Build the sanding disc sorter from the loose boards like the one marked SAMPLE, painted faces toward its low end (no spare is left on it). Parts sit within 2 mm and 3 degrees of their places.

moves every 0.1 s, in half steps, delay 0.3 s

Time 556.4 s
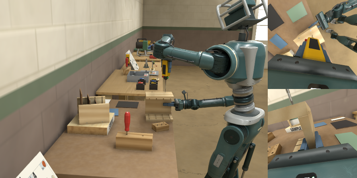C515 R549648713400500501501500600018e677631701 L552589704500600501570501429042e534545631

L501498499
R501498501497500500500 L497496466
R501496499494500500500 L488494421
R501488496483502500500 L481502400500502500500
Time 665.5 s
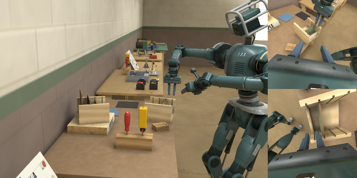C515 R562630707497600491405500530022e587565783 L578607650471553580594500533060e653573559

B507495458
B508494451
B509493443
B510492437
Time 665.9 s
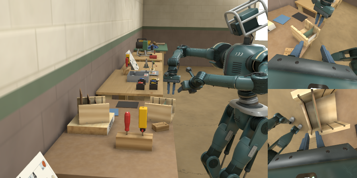C515 R562630716497600491407500537022e592565790 L573607658477553582596501526060e641573562

B510492431
B511491427
B512490423
B513489419
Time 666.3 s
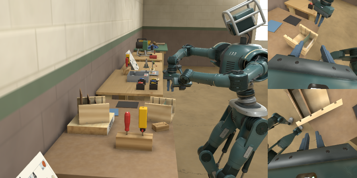C515 R564630737495600492414500552022e606565805 L566607677491553584599500510060e617573572

B513489417
B513489416
B513489416
B513489415
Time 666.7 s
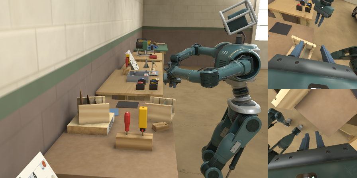C515 R572630764493600493428500569022e628565820 L561607705510553584599500488060e587573591

B513490416
B512490419
B512490423
B511490425
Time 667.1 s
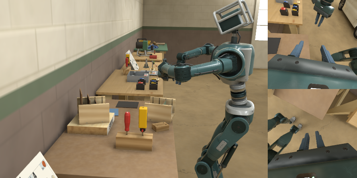C515 R588630791492600495447500585022e656565832 L562607737531553579593500463060e560573620

B511491429
B510492434
B509493442
B508494448
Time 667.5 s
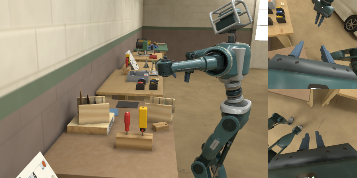C515 R609630812491600497469500595022e685565836 L571607765548553570582500443060e542573651

B508494454
B506495462
B505496470
B503498477
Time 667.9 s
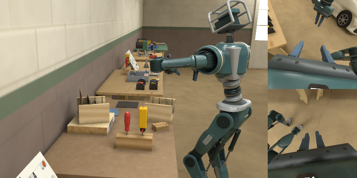C515 R628630824490600498486500599022e707565834 L583607785560553560570500429060e533573679

B502499486
hold
hold
hold
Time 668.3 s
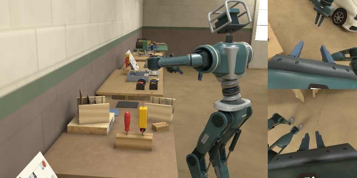C515 R638630829490600499496500600022e718565832 L590607795566553554563500423060e530573694

R500504500 L500504500 B500500499
R500514500e500514500 L500514500e500514500
R500530500e500530500 L500530500e500530500
R500542500e500542500 L500542500e500542500
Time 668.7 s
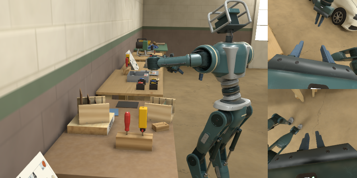C515 R639630830490600499497500600022e719565831 L591607796566553553563501422060e530573695

R500552500e500548500 L500552500e500548500
R500554500e500548500 L500554500e501550501
R500544500e500542500 L500544500e500544500
R499540501e500540500 L500540500e500540500
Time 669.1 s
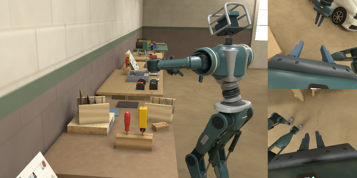C515 R640636830490600499497500600022e719570831 L591613796566553553562500422060e530579695

R500540500e500542500 L500540500e500540500
R500538500e500540500 L500538500e500538500
R500538500e500538500 L500536500e500538500
R500540500e500538500 L500540500e500540500
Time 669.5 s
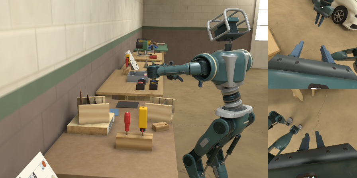C515 R640646830490600499497500600022e719580831 L591623796566553553562500422060e530589695

R500538500e500538500 L500538500e500538500
R500530500e501536499 L500532500e500534503
R500516500e503526500 L500516500e499524499
hold
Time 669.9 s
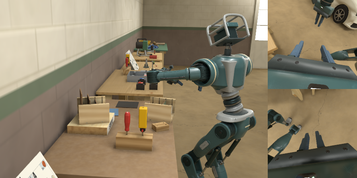C515 R640655830490600500497500600022e719588831 L591632796566553553562501422060e530597695

L500500500
hold
hold
R500502497499500501514 L497502500500500500530
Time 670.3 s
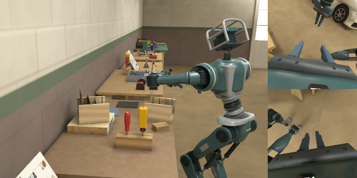C515 R640659830490600500497500600022e719594831 L591636796566553553562501422060e530602695

R494502489492500503500 L486504497494494500500
R486502477482500507500 L467506496487484501500
R473502456466502514500 L436512490477470506500
R463500438449502520500 L409516486469458509500
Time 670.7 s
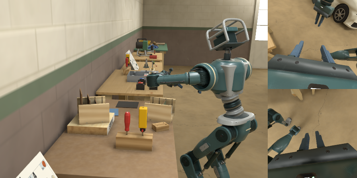C515 R640659829490599499497500600023e720594831 L591636796566553553562501422061e530602695

R456498425438506520500 L391518482463450509500
R453498422435512517500 L385520479463444509500
R453496422435518512500 L383520479466440509500e501454482
R452494421435522509500 L383518479470438510500e503458489
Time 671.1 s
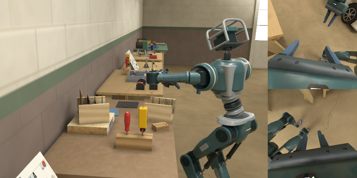C515 R634659821480595476497524597036e719596831 L578638794553563556577492437090e529596691

R449494424438530506500 L380518479475436509500e503466492
R447494425442536504500 L384518478479436510500
R446494427448544504500 L383516476483434511500
R446496429452550503500 L383516476487432513500
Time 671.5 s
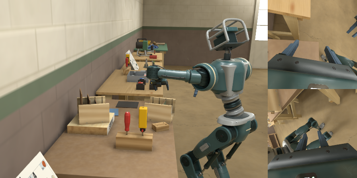C515 R625658807468575443501561579036e716604831 L557642791528578556595487471090e529586687

R446496435459554507500 L383514476492432514500
R446496438465556513500 L384514478494434517500e501492518
R446494441470560518500 L383514476499434518500e501494521
R447494445475560523500 L385512476503434520500e501500524
